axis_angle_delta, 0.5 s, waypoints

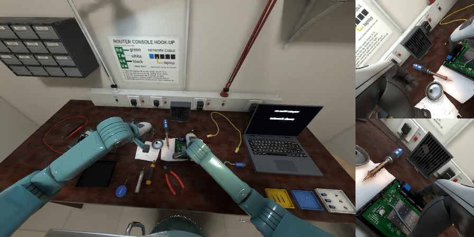R 486 -37 767, 8 0 -100, 100 4 8, 96, tips 16 -19 120, 22 110 123, 4 107 125. L 440 158 884, 0 0 -100, -99 17 0, 50, tips 15 -14 125, 21 -79 125, 4 -79 125. Base. Head 3 47. Camera 155 5 1343, 69 4 -73, 6 -100 0

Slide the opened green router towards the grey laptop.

right position: -0.1 -1.1 -0.3; rotation: -0.82 0.56 -0.14 0.3; thumb: -0.1 1.6 0.5; index: -0.1 -1.4 0.5; middle: 0.0 -0.5 0.1
left position: 0.0 0.0 0.0; thumb: 0.0 0.0 0.0; index: 0.0 0.1 0.0
base: 0.0 0.0 0.0
head: -0.1 0.0
